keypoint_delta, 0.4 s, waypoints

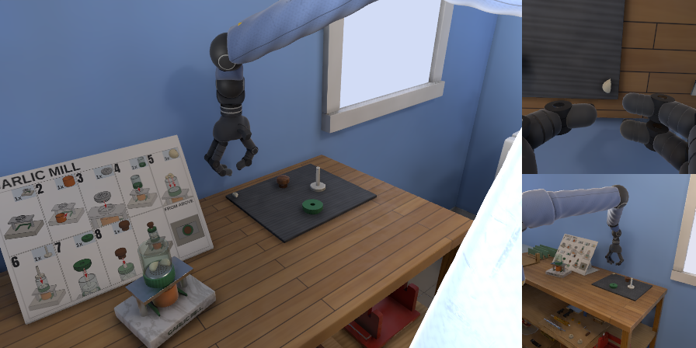R -108 480 981, -6 100 4, -83 -2 -56, 24, tips 0 -24 158, 15 23 160, -15 23 160. Base. Camera 583, -2 45 89, 100 5 0

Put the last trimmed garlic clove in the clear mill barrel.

R494503512510500487517502491t500500500i500501500m500500500 B500500500
